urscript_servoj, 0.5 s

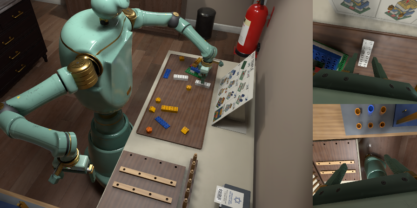R joints 106 131 -96 124 -134 118 -147, 158 -562 225, 0 0 -100, -99 -17 0, 110. L joints 77 49 -94 77 105 -83 -132, 519 352 57, 0 1 -100, -10 -99 -1, 44. Torso joints 363. Base. Camera 546 -927 1091, -18 68 -72, 96 28 2
servoj([1.8557, 2.2892, -1.6684, 2.1555, -2.3395, 2.0527, -2.5656]) # right
rq_move(0) # right
servoj([1.3430, 0.8514, -1.6352, 1.3373, 1.8303, -1.4524, -2.3002]) # left
rq_move(154) # left
set_torso([0.363])
set_base([0.000, 0.000, 0.0000])

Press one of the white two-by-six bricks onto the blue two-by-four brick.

servoj([1.3219, 0.8347, -1.6330, 1.3098, 1.8158, -1.4304, -2.3161]) # left
